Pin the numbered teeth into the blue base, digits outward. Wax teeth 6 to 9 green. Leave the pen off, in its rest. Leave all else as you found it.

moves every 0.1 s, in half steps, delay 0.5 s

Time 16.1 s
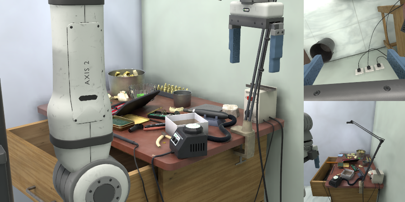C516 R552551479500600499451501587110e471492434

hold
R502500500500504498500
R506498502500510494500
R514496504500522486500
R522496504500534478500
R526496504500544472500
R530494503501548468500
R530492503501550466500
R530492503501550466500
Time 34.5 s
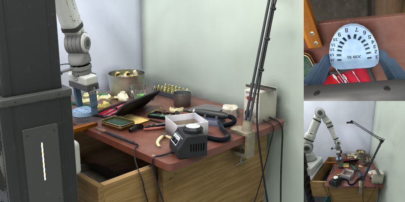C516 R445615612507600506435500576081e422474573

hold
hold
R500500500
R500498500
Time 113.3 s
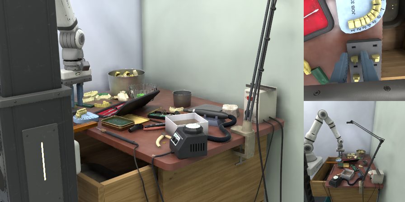C516 R433613626500600500424500435021e417476580

hold
hold
hold
hold
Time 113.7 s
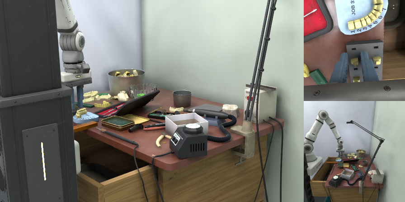C516 R433615626500600500424500435021e417477581

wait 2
R500484500
R502464496500498500500
R510448484500486500500
R519446466500472500500
R533464441500450500500
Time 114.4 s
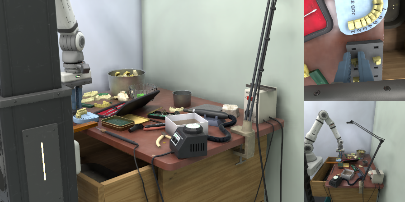C516 R433615626500600500424500435011e417477581

R543486421500434500500
R545500415500428500500
R543504421500432498500
R531512441500456498500
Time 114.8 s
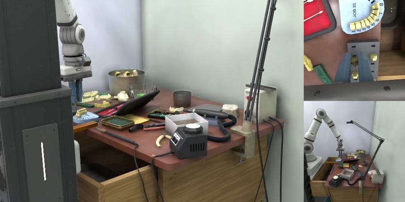C516 R434608624500600500428500430011e416474576

R519520464498480498500
R510516484
R504508494
hold
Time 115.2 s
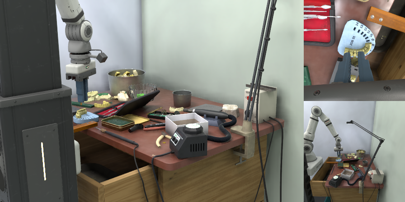C516 R442605609499600501465500406011e417469564

hold
R492508502
R486518502
R482524502500498500500
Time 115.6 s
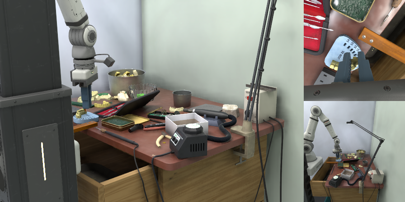C516 R446607602500600500479500402011e420469562

R484522504
R488516502
R494512500
R498508500
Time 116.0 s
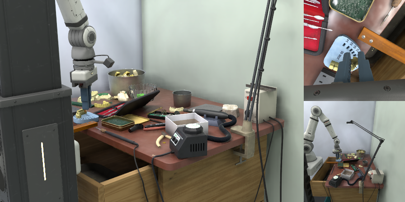C516 R445609602500600500479500402011e420470563

hold
R498504502
R498504502
R500508502
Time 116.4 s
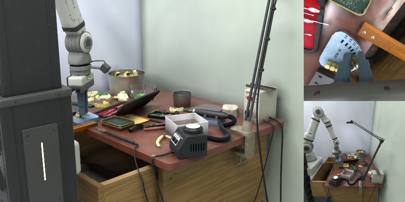C516 R442613603500600500480500402011e421471568

R500508500
R500510500
R500508498
hold
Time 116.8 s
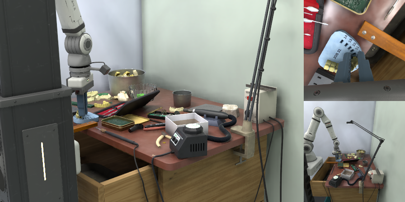C516 R442614603500600500480500402011e421472568

hold
R500502500500500500510
R500502500500500500506
hold
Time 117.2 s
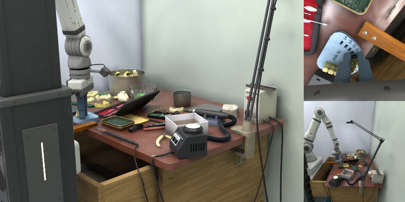C516 R442616603500600500480500402012e422473570

hold
R500498500
R500484500
R498470504500502500500
R480458524500514500500
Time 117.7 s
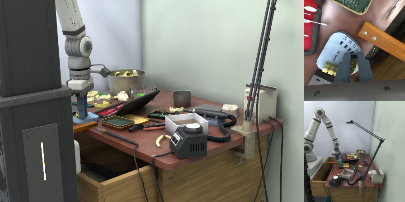C516 R442616603500600500480500402012e423473570

R457458549500526500504
R433472573500538500500
R420490589500546500500
R414500596500550502500
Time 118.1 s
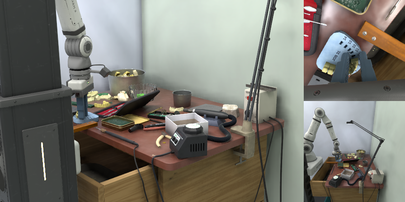C516 R442615603500600500480500402017e422472569

R414502596500550502500
R418502591500548502500
R423504583500544502500
R443508563500532502500
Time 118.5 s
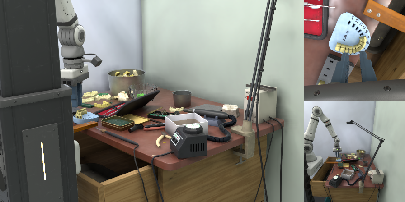C516 R435607612501600500464500407021e415470567

R467512539502518500500
R486510516
hold
R500500502
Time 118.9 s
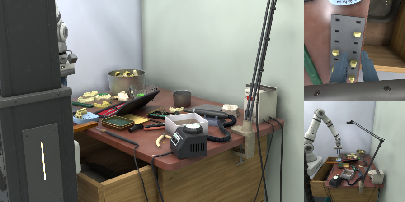C516 R415607633500600499432500427021e406475580

hold
R500502500
R502508500
R502518500
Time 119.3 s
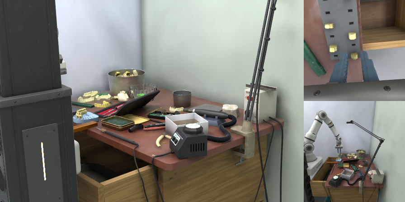C516 R409609640501600500424500435021e404477584

R502524502
R500524500
R500518500
R500512500
hold
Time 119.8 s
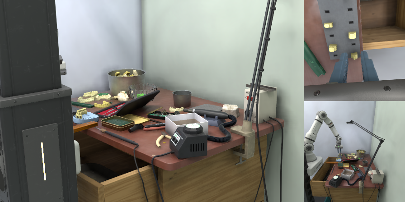C516 R409610640500600500424500435021e405478585

hold
R500500500500500500479
hold
hold
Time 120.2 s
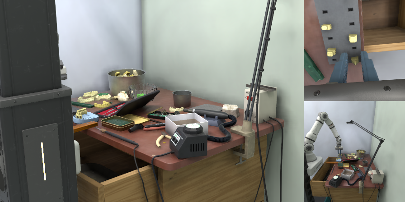C516 R409614640500600500424500435021e405479588

hold
hold
hold
hold
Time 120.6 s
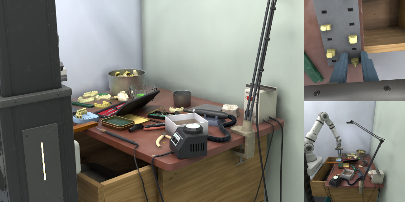C516 R409615640500600500424500435021e405480588

hold
R500486500
R502468498500498500500
R510448490500492500500
R524440478500482502500
R551456453500464502500
R575482429500448502500
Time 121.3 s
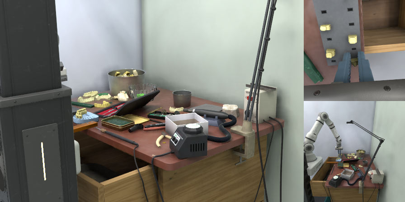C516 R409615640500600500424500435012e405480589

R589498418502438502500
R589500416502436500500
R589500416502436500500
R589502416500436500500
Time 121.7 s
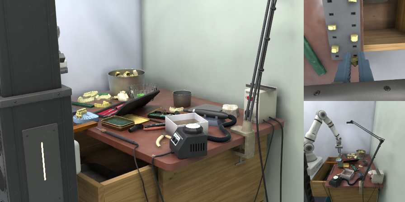C516 R411606638500600500428500431012e406475581

R583506423498440500500
R573512433498448500500
R551518451500468500500
R532520471
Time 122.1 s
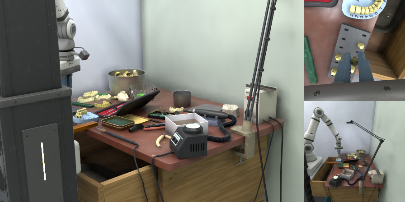C516 R430604621498600501466500406012e414470568

R514514488
hold
hold
hold
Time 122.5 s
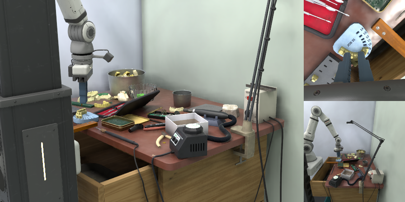C516 R444605608496600500501500400012e419470564

R492510500
R484520498
R478524498
R480520498
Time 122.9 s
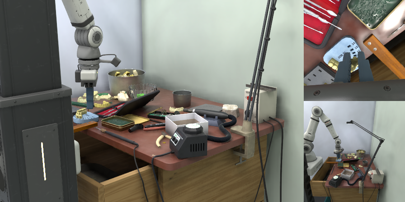C516 R448608604496600500506500400012e422470564

R486516498500498500500
R494512498
R498508500
R500506502
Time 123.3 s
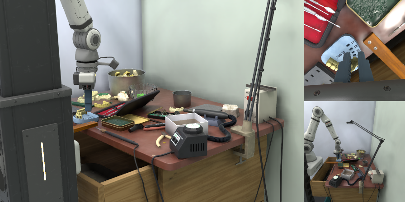C516 R446611604497600500506500400012e423471565

R502504502
R502504502
R500506500
R500508500
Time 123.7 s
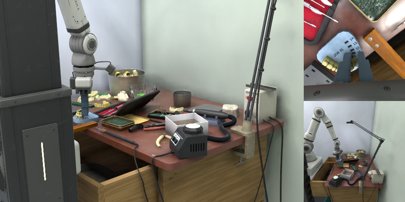C516 R444614603496600500507500400012e423472568

R498510500500500498500
R498508500500500496500
R498504500500500496500
hold
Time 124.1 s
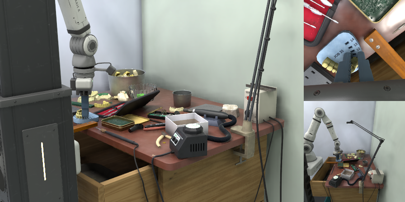C516 R444615604496600500507500400012e424473569

hold
R500502500500500500510
R500502500500500500506
hold
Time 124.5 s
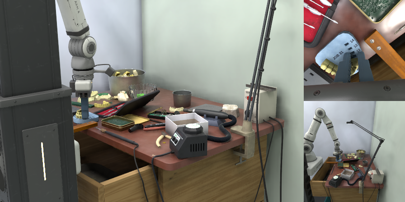C516 R444616604498600500507500400012e424473571

hold
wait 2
R500496498
R500484498
R498470500500504500500
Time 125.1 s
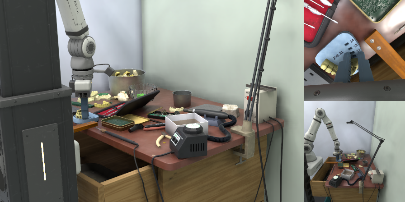C516 R444616604499600500507500400012e424473571

R490458510500516500500
R480456520500532500504
R467470533500552500500
R459488541500566500500
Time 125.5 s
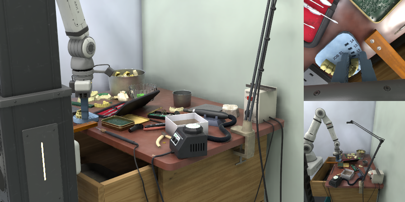C516 R444616604499600500507500400018e424473570

R453500545498572500500
R453502545498574500500
R455500543500572500500
R461502539500566500500
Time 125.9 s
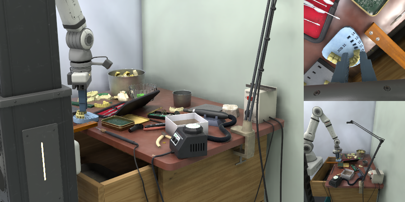C516 R441608606499600500492500400018e418470565

R469508531500544500500
R478512520500524500500
R488508510
hold
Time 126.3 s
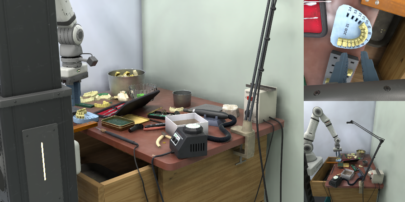C516 R433608614500600500450500413022e415470568

hold
hold
R500510498
R500520498
